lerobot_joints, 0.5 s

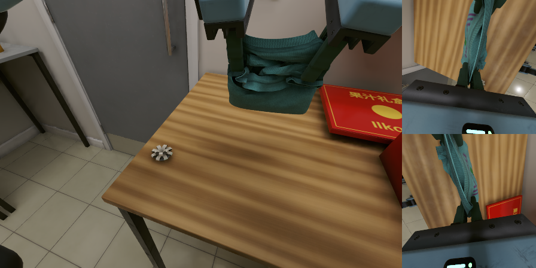R joints 154 22 -87 88 103 -91 -23, 544 -54 238, 32 13 -94, 94 1 33, 9. L joints 153 23 -84 90 102 -92 -22, 542 59 240, 33 -15 -93, -94 -1 -33, 7. Torso joints 302. Base. Head 17 41. Camera 227 25 350, 72 22 -66, 30 -95 0
{"right_j1.pos": 154.4, "right_j2.pos": 22.2, "right_j3.pos": -86.5, "right_j4.pos": 88.3, "right_j5.pos": 103.5, "right_j6.pos": -91.0, "right_j7.pos": -23.0, "right_grip.pos": 9, "left_j1.pos": 152.7, "left_j2.pos": 23.3, "left_j3.pos": -83.8, "left_j4.pos": 89.5, "left_j5.pos": 101.9, "left_j6.pos": -92.2, "left_j7.pos": -21.6, "left_grip.pos": 6, "t1.pos": 301.6, "forward.pos": 0.0, "left.pos": 0.0, "turn_left.pos": 0.0, "pan.pos": 17.3, "tilt.pos": 41.2}

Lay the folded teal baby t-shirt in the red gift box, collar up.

{"right_j1.pos": 154.4, "right_j2.pos": 22.3, "right_j3.pos": -86.5, "right_j4.pos": 88.5, "right_j5.pos": 103.4, "right_j6.pos": -91.0, "right_j7.pos": -22.9, "right_grip.pos": 4, "left_j1.pos": 152.8, "left_j2.pos": 23.4, "left_j3.pos": -83.8, "left_j4.pos": 89.6, "left_j5.pos": 101.9, "left_j6.pos": -92.2, "left_j7.pos": -21.6, "left_grip.pos": 7, "t1.pos": 301.6, "forward.pos": 5.4, "left.pos": -54.4, "turn_left.pos": -0.7, "pan.pos": 17.3, "tilt.pos": 41.2}
